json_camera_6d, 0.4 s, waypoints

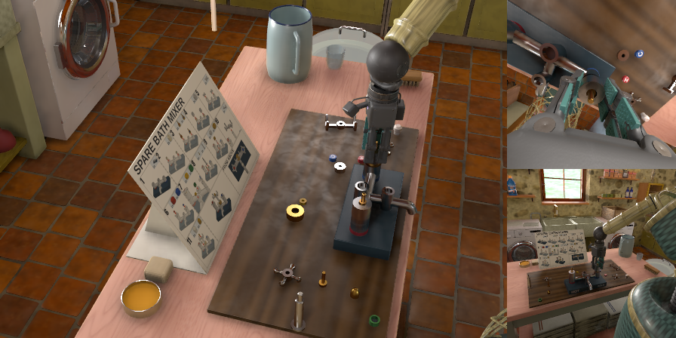R 276 -45 1479, 0 76 65, 4 -65 76, 37. Base. Camera 1925, 0 -76 -65
{"arm": {"position": [0.276, -0.045, 1.479], "rotation": [-0.999, -0.023, 0.033, 0.041, -0.653, 0.756], "gripper": 0.037}, "base": [0.000, 0.000, 0.000]}

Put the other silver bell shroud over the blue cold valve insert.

{"arm": {"position": [0.277, -0.043, 1.478], "rotation": [-0.999, -0.024, 0.033, 0.041, -0.653, 0.756], "gripper": 0.000}, "base": [0.000, 0.000, 0.000]}
